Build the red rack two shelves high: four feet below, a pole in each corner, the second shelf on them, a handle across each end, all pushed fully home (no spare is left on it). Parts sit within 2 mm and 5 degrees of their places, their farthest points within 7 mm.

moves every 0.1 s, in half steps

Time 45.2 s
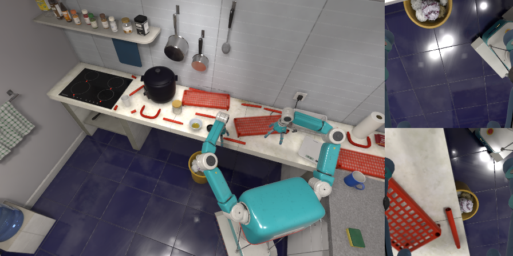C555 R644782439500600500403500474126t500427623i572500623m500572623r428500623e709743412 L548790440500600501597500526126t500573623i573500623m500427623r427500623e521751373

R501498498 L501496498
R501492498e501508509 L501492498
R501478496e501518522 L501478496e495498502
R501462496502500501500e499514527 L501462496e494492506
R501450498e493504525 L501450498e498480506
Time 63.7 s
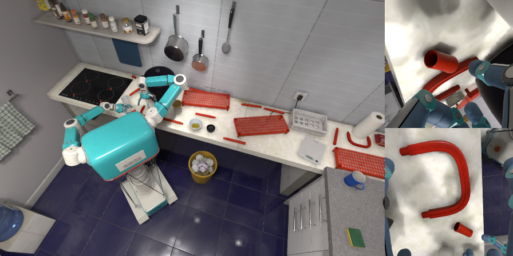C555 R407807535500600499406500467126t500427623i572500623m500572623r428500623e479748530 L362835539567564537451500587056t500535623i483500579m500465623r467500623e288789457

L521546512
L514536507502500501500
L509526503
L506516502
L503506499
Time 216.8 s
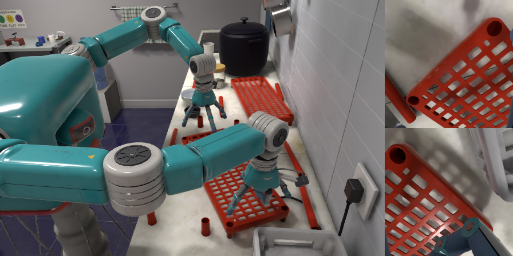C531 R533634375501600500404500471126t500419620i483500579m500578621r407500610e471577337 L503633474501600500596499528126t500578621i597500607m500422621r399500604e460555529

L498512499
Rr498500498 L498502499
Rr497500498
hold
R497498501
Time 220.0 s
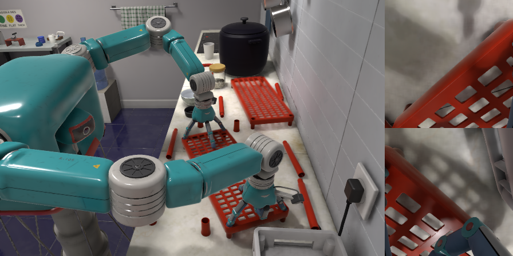C531 R533648376501600501404501471126t500422621i483500579m500579621r402500606e471584338 L503648474502600499596499528126t500578621i597500607m500422620r401500606e463564528

Rt500505503m500498501r499500500
Rt500501500 Lt500493503m500501500
Rt500494496m500497501 Lt500491502m500508502
Rt500490493 Lt500493501m500509503
Lt500498499
Rt500502501m500502500r503500502 Lt500498500
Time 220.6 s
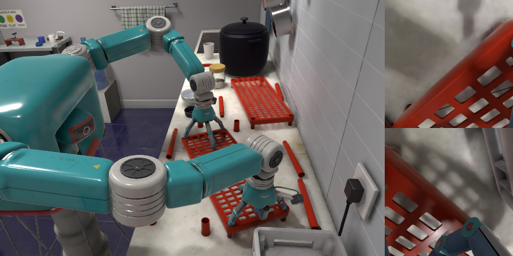C531 R533648376501600500404501471126t500418619i483500579m500576622r400500605e471584338 L503648474502600499596499528126t500575621i597500607m500424620r401500606e463564528

Rm500504498r503500502 Lr502500502
Rt500506504m500507497r503500503 Lm500506503
Rt500507504m500507495r504500503 Lt500496502
Rt500508504 L500496500501500498500
Rt500505503m500505496
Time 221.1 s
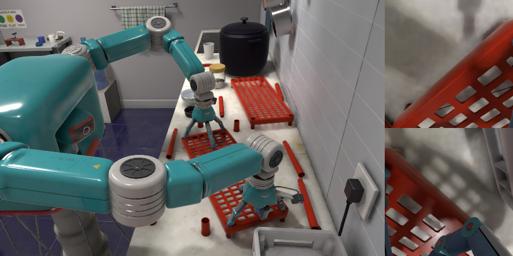C531 R533648376501600501404502471126t500424622i483500579m500581619r403500607e471584338 L503648474501600499596499528126t500575621i597500607m500424621r402500607e463564528

Rt500497498m500496502r498500499
Rt500491494m500492505r496500497
Rt500486490r496500496
Rt500497497m500494504r499500499 L497498501
Rt500513502m500495502 L497498501e500490496
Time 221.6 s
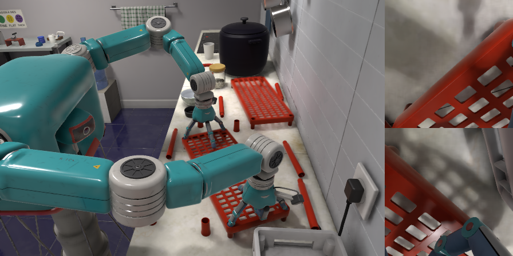C531 R533648376501600500404501471126t500417617i483500579m500575623r400500605e471584338 L503648474502600499596499528126t500575621i597500607m500424621r402500607e463564528

Rt500516504m500498500 Le500492496
Rt500513502m500497500
Rt500507501m500492502
Rm499489504
Rm499490504
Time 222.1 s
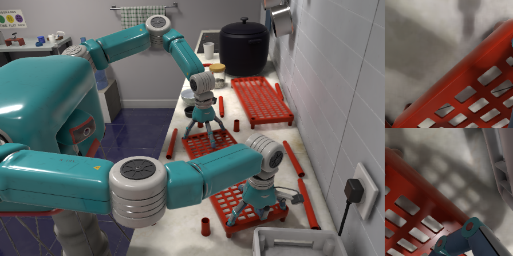C531 R533648376501600501404501471126t500425618i483500579m500577621r400500604e471585338 L503648474501600499596499528126t500575621i597500607m500424621r402500607e463563528

hold
hold
hold
R497490501 L498492499
R497484501 L498486499
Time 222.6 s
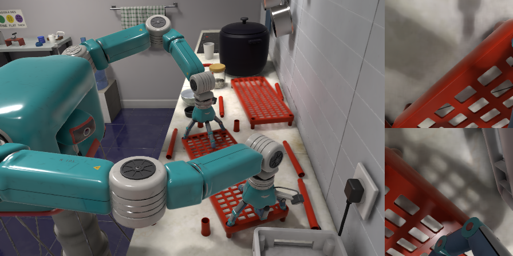C531 R533648376501600501404501471126t500425618i483500579m500576621r400500604e471585338 L503648474501600499596499528126t500575621i597500607m500424621r402500607e463563528

R499476502 L498476499
R497472501 L497472501
R497474501 L499474502
R498480499 L500482500
L500488500
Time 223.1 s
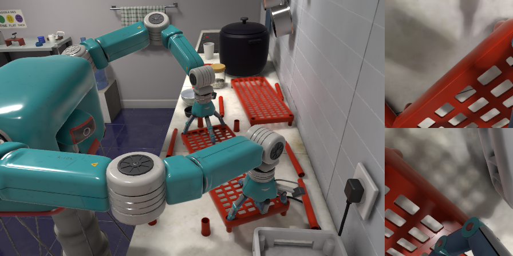C531 R533642376501600501404501471126t500425618i483500579m500576621r400500604e471582337 L503643474502600499596499528126t500575621i597500607m500424621r402500607e462560529

hold
hold
hold
R496488500497500501500 L499488502
R493478500497502501500 L501478503501502498500
